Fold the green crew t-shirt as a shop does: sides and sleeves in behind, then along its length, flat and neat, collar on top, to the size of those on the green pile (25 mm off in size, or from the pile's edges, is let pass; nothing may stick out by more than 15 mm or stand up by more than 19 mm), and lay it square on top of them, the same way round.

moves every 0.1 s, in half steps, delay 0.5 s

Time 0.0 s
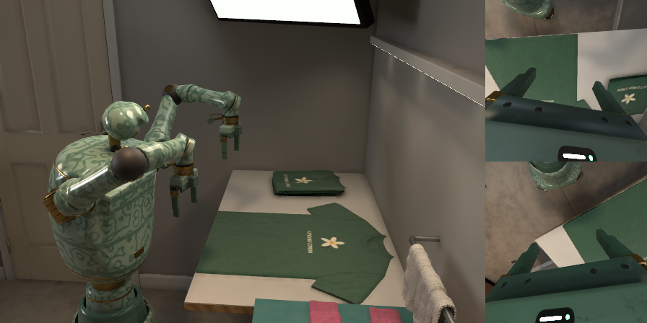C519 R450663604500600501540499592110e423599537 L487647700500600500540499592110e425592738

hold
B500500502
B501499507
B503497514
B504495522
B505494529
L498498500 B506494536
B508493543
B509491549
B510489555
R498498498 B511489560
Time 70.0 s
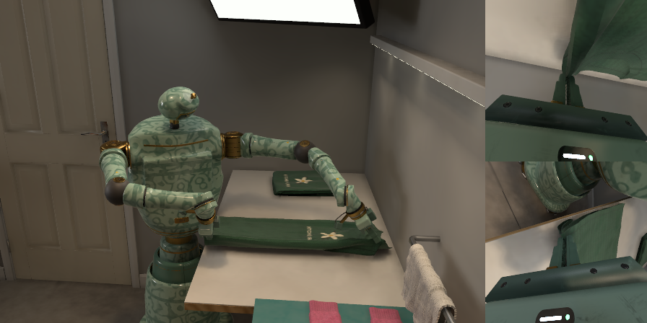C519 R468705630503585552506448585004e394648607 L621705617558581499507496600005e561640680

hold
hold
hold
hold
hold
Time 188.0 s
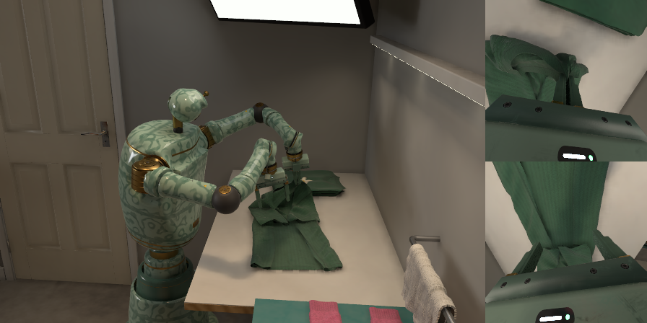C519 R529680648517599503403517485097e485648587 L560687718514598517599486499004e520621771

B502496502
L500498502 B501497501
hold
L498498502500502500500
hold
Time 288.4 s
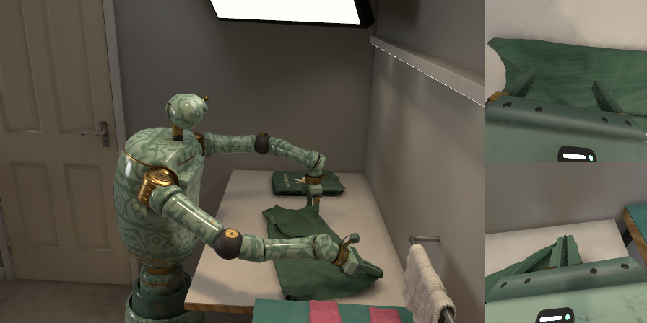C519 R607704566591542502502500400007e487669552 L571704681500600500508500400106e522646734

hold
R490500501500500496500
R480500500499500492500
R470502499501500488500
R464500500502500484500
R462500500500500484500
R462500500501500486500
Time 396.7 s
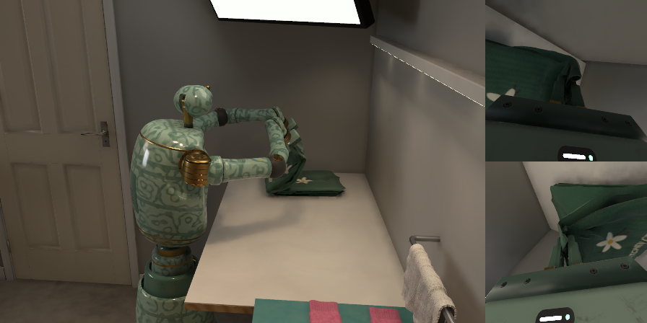C519 R569668758560571536423564502009e530650669 L570667811560571536577436498008e472637820

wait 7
R508498499 L508498499
R520498498 L520498498
R530498497 L530498497
R536498496 L536498498
R534506499500500498500 L534506499e524498480
R530516499 L530516499
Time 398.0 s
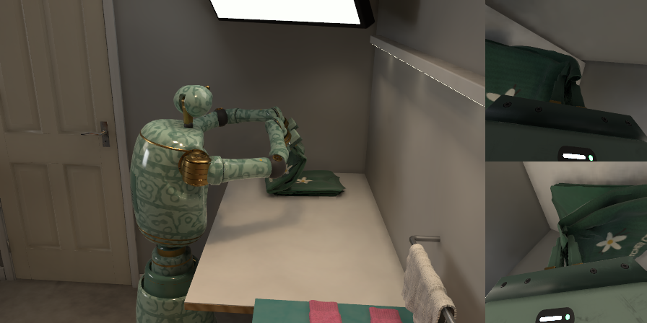C519 R569668758560571536423564502009e530650669 L571667811561571536577436498008e472637820

R528524497500500498500 L528524497502500496500
R526526497500500496500 L528526497
R524526498 L526528497
R524526500 L524526500500500496500
R522528500500500496500 L522528498
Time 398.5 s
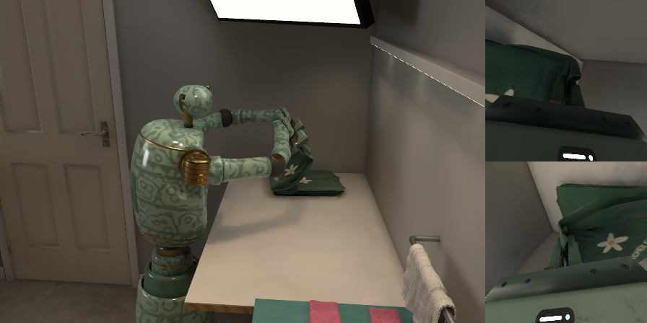C519 R578669758560571536423564502009e529650670 L580669811560571536577436498008e479637814

R520530498 L522530498500500496500
R520530498502500496500 L522532498500500496500
R520532498502500496500 L520532500500498496500
R518532498 L518532498500498496500
R518532498500500496500 L518532498500500496500
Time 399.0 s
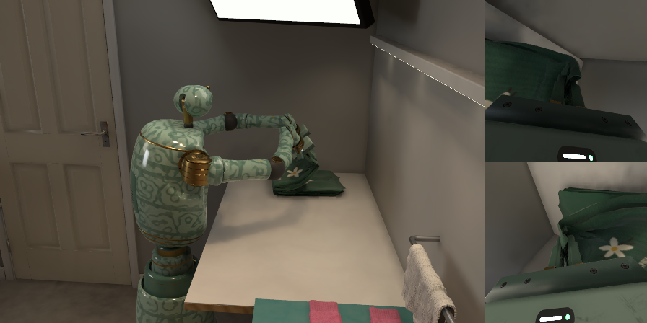C519 R585677758562570535425566502009e529653671 L587677811562570536575434498008e483641810

R518532498 L518532498
R516532498500500496500 L516532498500500496500
R512526499 L514526499
R508518499 L510520499
R504508500
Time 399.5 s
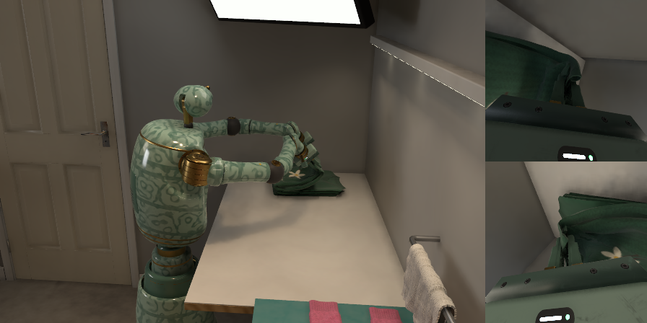C519 R591686757564568536427568502009e528657671 L593686811564568536573432498008e487646806

hold
hold
hold
hold
hold
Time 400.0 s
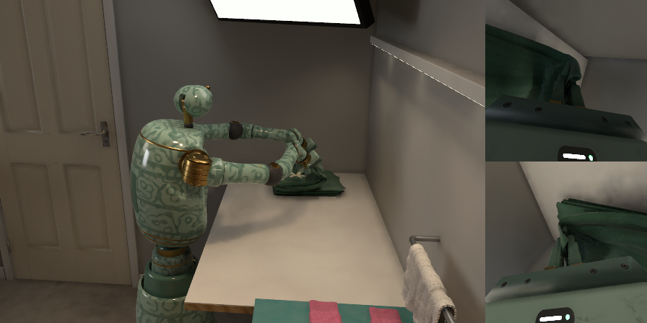C519 R594692757565567535428569502009e527659673 L596692810565567536572431498008e489650802

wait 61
R502504498 L502504500
R506510499 L506510499
R510514499500498502500 L510514499500500502500
R512516499 L512518499
R512518499500500502500 L512520499500500502500
R510520499500500502500 L510518499
R508516499500500502500 L508514499500500502500
R506510499 L506510499
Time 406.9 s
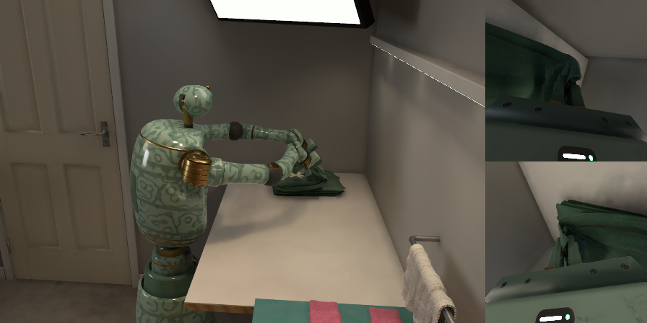C519 R595694757565567536428569502009e526659673 L597694810565567536572431498008e491651801

hold
R500500498
hold
hold
hold
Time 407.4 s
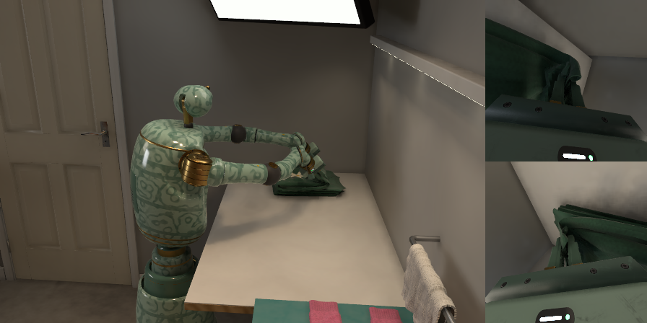C519 R598699757563569536426567502009e525660676 L600699810563569536574433498008e494653795

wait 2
B500501500
R498498496 L498498496500498500500 B501502499
R495498494 L495500494 B502504498
R495500492500498500500 L493500493 B503506497
R493500493 L491500493500498500500 B503508496
R491498493500498500500 L489498493 B504510496
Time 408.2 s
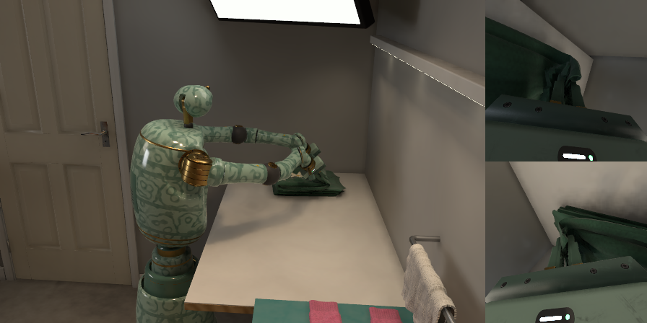C519 R598699757563569536426567502009e525660676 L600699810563569536574433498008e494653795

R491498489500498500500 L487498489500498500500 B504511495
R491500487 L487500487500498500500 B505512495
R490500485498498500500 L486500485e493494511 B505513494
R490498485498496500500 L486498485500496500500 B506514494
R490498485500496500500 L484498485 B506515494
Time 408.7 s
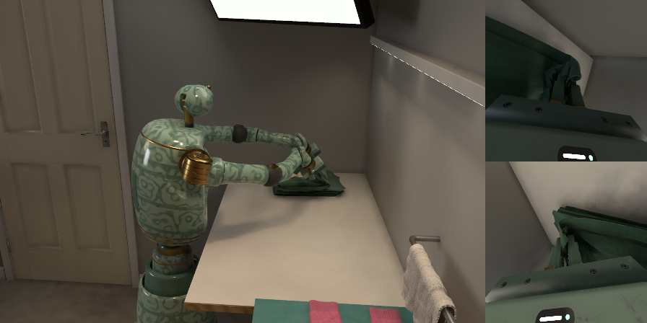C519 R598699757563569536426567502009e526661675 L600699810563569536574433498008e495653800

R490500483 L484498483500496500500 B506515494
R488500483500498500500 L484500485 B506515493
R488498483500496500500 L484498485 B507515493
R490498485 L484498485500496500500 B507515493
R491500487500498500500 L486500485 B506514494
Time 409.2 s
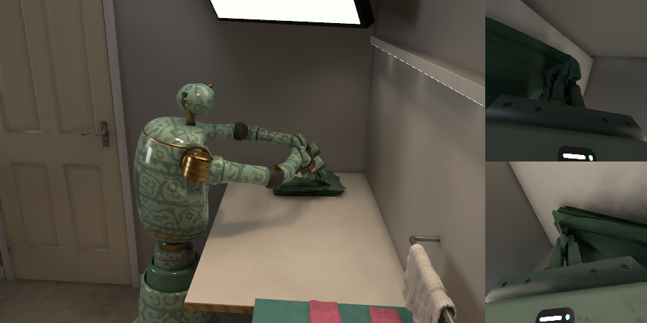C519 R598699757563569536426567502009e529663674 L600699810563569536574433498008e496652808

R488498485500498500500e506498477 L486498485 B505513494
R490498485500496500500 L485498487500498498500 B505512495
R493498487 L487498487 B505511495
R493500491 L491500491498498500500 B504510496
R493498493 L493498493 B503509496
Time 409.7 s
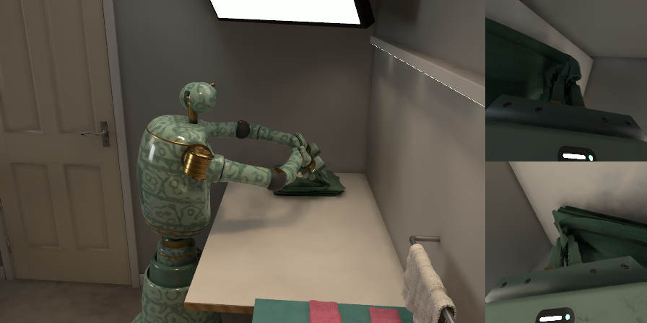C519 R598699757563569536426567502009e531665673 L600699810563569536574433498008e499652815

R493498493500498498500 L491496493500498500500 B503507497
R495498494 L493498495 B502505498
R500500496 L498500496
hold
hold
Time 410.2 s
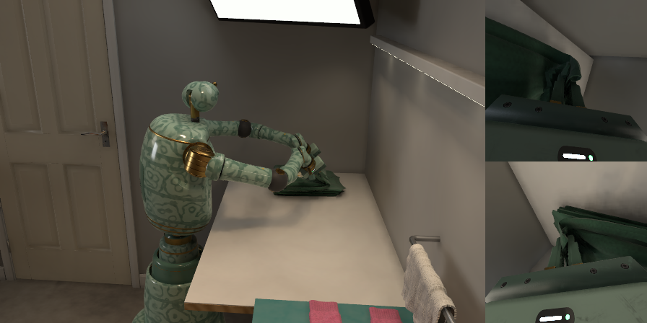C519 R598700757563569536425567502009e532665672 L601699811563569535574433498008e501652822

hold
hold
hold
hold
hold
